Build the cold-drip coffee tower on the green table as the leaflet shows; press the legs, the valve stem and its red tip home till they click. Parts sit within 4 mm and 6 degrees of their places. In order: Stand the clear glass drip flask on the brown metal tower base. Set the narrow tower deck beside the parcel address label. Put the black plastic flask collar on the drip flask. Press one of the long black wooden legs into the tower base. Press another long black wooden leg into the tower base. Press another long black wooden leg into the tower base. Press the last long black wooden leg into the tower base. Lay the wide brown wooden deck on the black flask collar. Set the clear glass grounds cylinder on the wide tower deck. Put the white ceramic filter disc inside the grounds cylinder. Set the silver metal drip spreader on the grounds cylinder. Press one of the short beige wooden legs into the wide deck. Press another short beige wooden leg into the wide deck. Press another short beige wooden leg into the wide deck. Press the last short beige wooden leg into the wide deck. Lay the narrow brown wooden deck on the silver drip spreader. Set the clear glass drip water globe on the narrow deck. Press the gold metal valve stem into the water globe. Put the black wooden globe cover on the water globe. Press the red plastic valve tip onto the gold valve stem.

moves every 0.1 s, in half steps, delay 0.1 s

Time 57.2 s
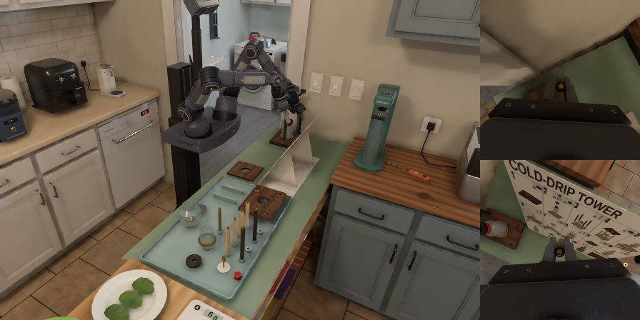C532 R564675631537593500501500400015e467614608 L601711721546585527550500413015e519604712

hold
L498498501
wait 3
L498498501500500500516
hold
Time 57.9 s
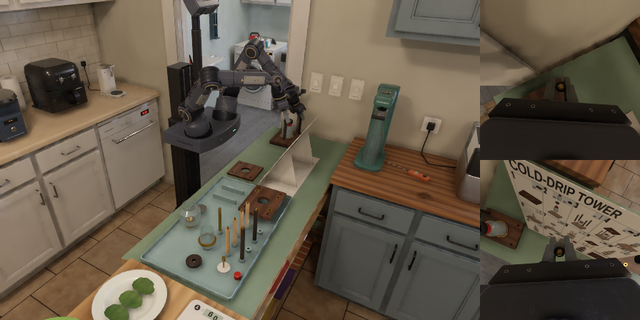C532 R563675631537593500501500400015e467614608 L601711721546585526550500413015e520604713

hold
hold
hold
hold
